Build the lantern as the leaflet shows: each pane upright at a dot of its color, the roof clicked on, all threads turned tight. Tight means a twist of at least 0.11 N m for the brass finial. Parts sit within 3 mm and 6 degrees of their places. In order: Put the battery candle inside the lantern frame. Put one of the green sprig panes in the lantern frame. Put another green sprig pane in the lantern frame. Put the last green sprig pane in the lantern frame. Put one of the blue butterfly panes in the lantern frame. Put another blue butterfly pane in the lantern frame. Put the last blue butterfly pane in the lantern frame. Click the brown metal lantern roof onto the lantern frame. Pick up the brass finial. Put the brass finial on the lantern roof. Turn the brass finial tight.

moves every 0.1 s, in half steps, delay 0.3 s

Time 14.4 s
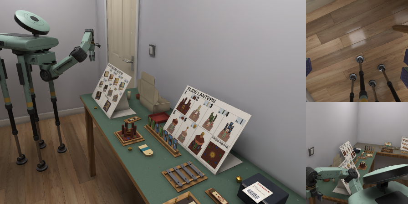C523 R359602727508600501514500401120e357576643

hold
R500496500
R500482500e500482500
R500464500e500464500
R498450500e500452500
R500444500e498450502
R500448500e498450502
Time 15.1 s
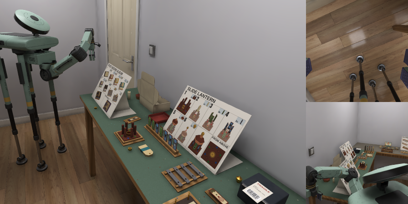C523 R359599727508600501514500401120e357575643

R500454500e500454500
R500456500e500456500
R500462500e502458498
R500476500e504468498
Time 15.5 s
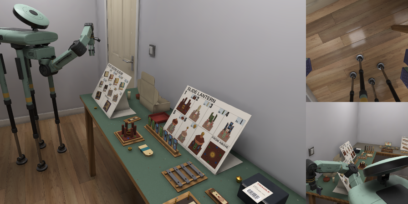C523 R359589727508600501514500401120e356564644

hold
hold
hold
hold
